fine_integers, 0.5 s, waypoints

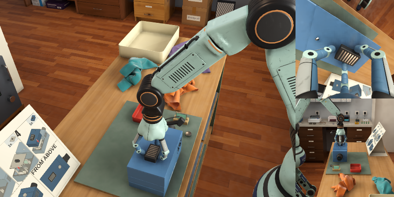R 409 86 949, -1 -1 -100, -11 99 -1, 56, tips 0 -36 146, 31 18 146, -31 18 147. Base. Camera 136 634 1679, 36 -68 -64, -89 -45 -2
40878,8604,94875,1715,-31285,89,5598,0,-3587,14646,3124,1823,14639,-3125,1776,14686,0,0,0

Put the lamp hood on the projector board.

40884,8606,94888,1715,-31288,89,4257,0,-2937,14747,2577,1515,14637,-2428,1371,14624,8,0,0
